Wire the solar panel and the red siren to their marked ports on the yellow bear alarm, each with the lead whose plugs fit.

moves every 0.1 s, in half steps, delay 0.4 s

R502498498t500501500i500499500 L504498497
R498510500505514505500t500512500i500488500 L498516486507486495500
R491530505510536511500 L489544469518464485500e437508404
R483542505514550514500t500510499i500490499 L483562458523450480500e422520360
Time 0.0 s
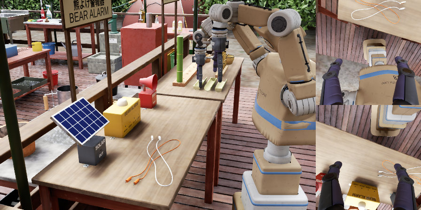C521 R552634685500600500498500400126t500426646i500574647e598557717 L559595584500600500502500600126t500575646i500426647e612543560

R481544505515552516500t500507499i500490499 L483564456525446480500e430538357
R485544508515552518500t500506500i500489500 L486562460525446480500e441556363
R486546512515554518500t500505500i500488500 L488564461527444480500e447572368
R483546511515554516500t500506500i500488500 L488564461527444478500
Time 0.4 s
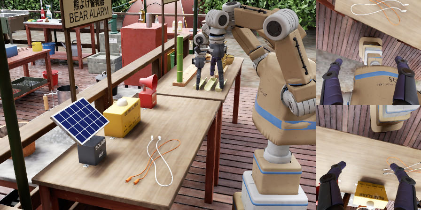C521 R550640687495600507475506403107t500438646i500561647e595559716 L557604579508599511479491597126t500575646i500426647e601545542

R483546509515552516500t500507500i500488500 L488564459525446478500
R483546509515554518500t500508500i500488500 L486566460525446480500
R483546511515554518500t500508500i500488500e459518444 L488564461525446480500
R481546511515552516500t500508500i500488500e462518435 L488562461525446480500
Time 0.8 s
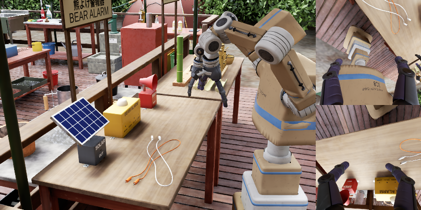C521 R545650689488597522439510422085t500446646i500547647e587563712 L553618571514593535440480577126t500575646i500426647e590559513

R481546511515552516500t500508500i500488500e458532440 L488564461525446478500
R481546511513552518500t500509500i500488500 L488564461525446478500
R482546513515552518500t500512500i500495500 L488564463525446480500
R487534510510538513500t500512500i500495500 L489564465525446480500
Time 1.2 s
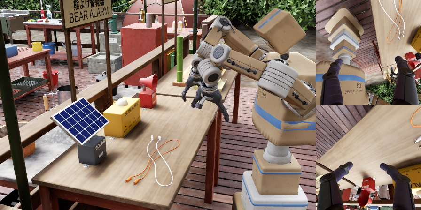C521 R540662692490591539409508458058t500457646i500531647e578567700 L549634562508580560409481537126t500575646i500426647e592580491

R497514505505518505500t500512500i500497500 L489566465525446480500
R503500504t500501500 L494546475518460485500
Rt500510497i500482494 L500516490507482495500
Rt500505500i500499500
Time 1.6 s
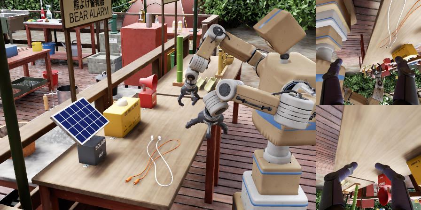C521 R537670694495587549401501488038t500469646i500524647e570577690 L546647555494568573400492499126t500575646i500426647e602598478

Rt500512497i500486495 L501496504500500500500
Rt500500501i500508502
Ri500507502
Rt500496502 L504496501
